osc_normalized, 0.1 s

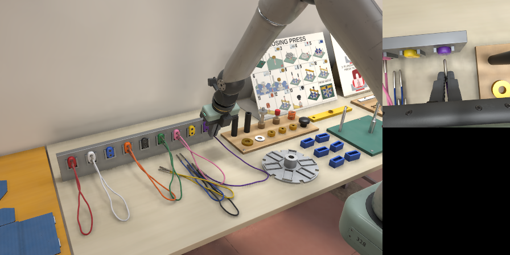R 173 -557 66, 0 -38 -93, -100 0 0, 5. Camera 663 232 606, -40 -77 -49, -89 46 0

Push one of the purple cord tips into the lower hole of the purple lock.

[0.000, -0.027, 0.000, 0.000, 0.000, 0.000, 0.99]
